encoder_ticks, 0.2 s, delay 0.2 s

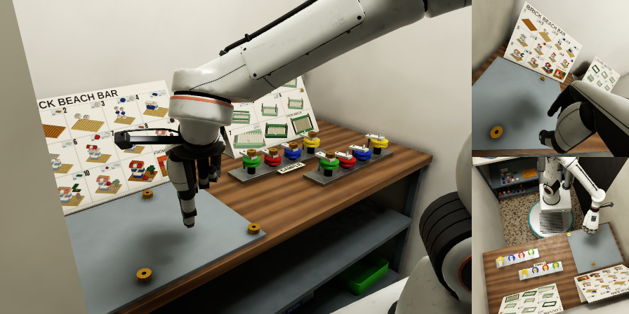R joints -51 -6 126 -61 59 74, 438 283 943, 1 -1 -100, 98 -22 1, 22, tips 21 36 177, 21 97 178, 9 62 106, -14 57 93, -30 56 84. Torso joints 427. Base. Camera -155 471 1330, 81 -41 -41, -45 -89 -1
1473,1980,3482,1355,2721,2888,22,21,36,177,21,97,178,9,62,106,-14,57,93,-30,56,84,427,0,0,2048

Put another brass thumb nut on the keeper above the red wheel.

1391,2069,3447,1352,2643,2935,22,21,36,177,21,97,178,9,61,105,-14,58,93,-30,56,84,427,0,0,2048
